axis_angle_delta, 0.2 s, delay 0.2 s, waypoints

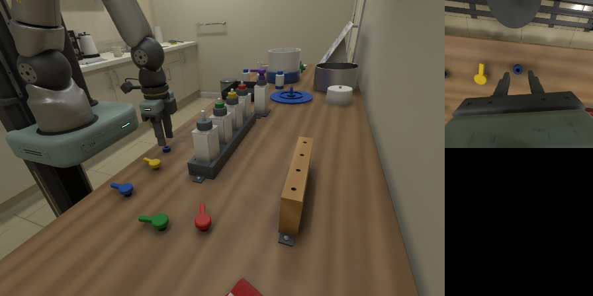R 341 59 43, 0 0 -100, -16 99 0, 39. Base. Camera 730 -422 330, -35 80 -49, 93 37 -7

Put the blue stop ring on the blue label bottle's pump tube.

position: -0.3 -0.2 -0.9; rotation: 0.47 -0.51 0.72 0.6
base: 0.0 0.0 0.0
